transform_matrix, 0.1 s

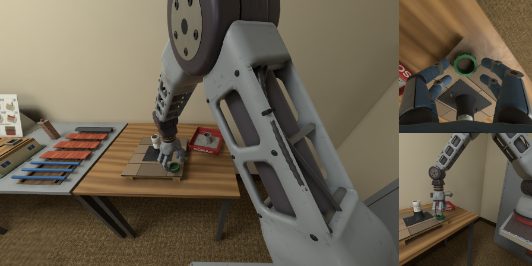R 733 326 897, 0 0 -100, -72 69 0, 59, tips 19 -37 147, 18 38 147, -18 37 147, -18 -37 146. Base. Camera 294 191 1406, 80 1 -60, 1 -100 0
matrix: -0.693 -0.721 0.005 0.733 -0.721 0.693 -0.001 0.326 -0.002 -0.004 -1.000 0.897; gripper: 0.059; thumb: 0.019 -0.037 0.147; index: 0.018 0.038 0.147; middle: -0.018 0.037 0.147; ring: -0.018 -0.037 0.146
base: 0.000 0.000 0.000

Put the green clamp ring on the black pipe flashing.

matrix: -0.693 -0.721 0.004 0.734 -0.721 0.693 -0.002 0.327 -0.002 -0.004 -1.000 0.877; gripper: 0.054; thumb: 0.019 -0.034 0.147; index: 0.018 0.034 0.147; middle: -0.018 0.034 0.147; ring: -0.018 -0.034 0.146
